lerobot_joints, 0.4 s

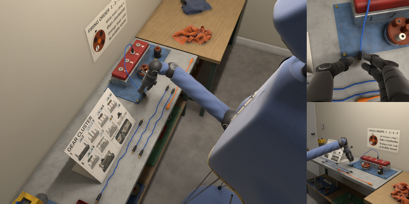R joints 14 -3 -5 96 -39 -91 126, 802 -92 873, 32 4 -95, 14 -99 0, 22, tips 0 -23 176, 15 21 178, -15 21 178. Torso joints 922. Base. Camera 3 592 2148, 43 -41 -80, -69 -72 -1
{"j1.pos": 13.9, "j2.pos": -2.6, "j3.pos": -5.2, "j4.pos": 95.7, "j5.pos": -38.5, "j6.pos": -91.0, "j7.pos": 125.8, "grip.pos": 14, "thumb_x.pos": 0.0, "thumb_y.pos": -22.7, "thumb_z.pos": 176.4, "index_x.pos": 15.2, "index_y.pos": 21.3, "index_z.pos": 178.2, "middle_x.pos": -15.2, "middle_y.pos": 21.4, "middle_z.pos": 178.5, "t1.pos": 922.3, "forward.pos": 0.0, "left.pos": 0.0, "turn_left.pos": 0.0}

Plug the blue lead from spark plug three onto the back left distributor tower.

{"j1.pos": 14.3, "j2.pos": -1.7, "j3.pos": -6.1, "j4.pos": 94.2, "j5.pos": -37.9, "j6.pos": -90.1, "j7.pos": 126.1, "grip.pos": 14, "thumb_x.pos": 0.0, "thumb_y.pos": -22.7, "thumb_z.pos": 176.3, "index_x.pos": 15.2, "index_y.pos": 21.7, "index_z.pos": 178.1, "middle_x.pos": -15.2, "middle_y.pos": 21.3, "middle_z.pos": 178.5, "t1.pos": 922.3, "forward.pos": -0.1, "left.pos": 0.0, "turn_left.pos": 0.0}
